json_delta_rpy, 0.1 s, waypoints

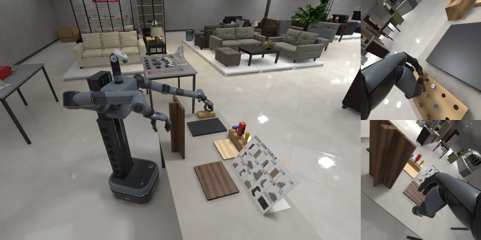R 496 -343 1157, 2 0 -100, 82 58 2, 45, tips 17 16 124, 26 78 124, 6 78 124, -15 78 121. L 694 523 794, -1 1 -100, -100 -8 1, 0, tips 18 -36 107, 25 -55 109, 6 -45 65, -13 -42 58. Base. Camera 831 -1157 1799, -21 80 -56, 97 25 -1

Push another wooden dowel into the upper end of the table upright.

{"right": {"position": {"x": 0.1, "y": -0.1, "z": -0.2}, "thumb": {"thumb_x": 0.2, "thumb_y": -0.4, "thumb_z": -0.1}, "index": {"index_x": 0.3, "index_y": -0.2, "index_z": -0.2}, "ring": {"ring_x": -0.1, "ring_y": -0.1, "ring_z": 0.0}}, "left": {"position": {"x": -8.6, "y": -2.8, "z": 31.8}, "rotation": {"roll": -0.5, "pitch": 0.1, "yaw": -0.1}, "thumb": {"thumb_x": 0.7, "thumb_y": -3.0, "thumb_z": -1.3}, "index": {"index_x": 0.1, "index_y": 3.5, "index_z": -1.7}, "middle": {"middle_x": 0.0, "middle_y": 0.0, "middle_z": -0.1}, "ring": {"ring_x": 0.2, "ring_y": 1.2, "ring_z": 0.4}}, "base": {"forward": 0.4, "left": 0.0, "turn_left": 0.0}}
